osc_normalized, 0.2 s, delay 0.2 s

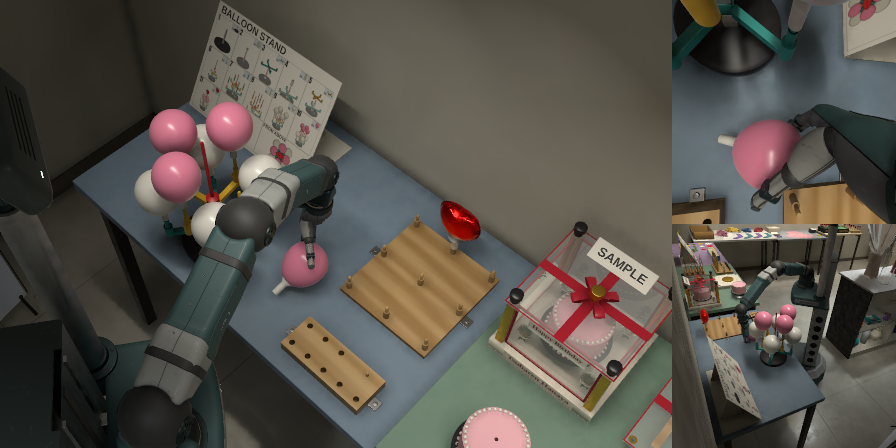R 375 457 59, -12 -69 -72, 3 72 -69, 96, tips 15 -12 123, 22 106 124, 4 106 125. Base. Camera 243 -533 1597, 11 57 -82, 98 -18 1

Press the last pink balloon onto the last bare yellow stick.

[0.000, 0.000, 0.000, 0.000, 0.000, 0.000, -0.89, 0.000, 0.026, 0.004, -0.003, -0.025, 0.003, 0.000, -0.019, 0.000, 0.000, 0.000, 0.000]
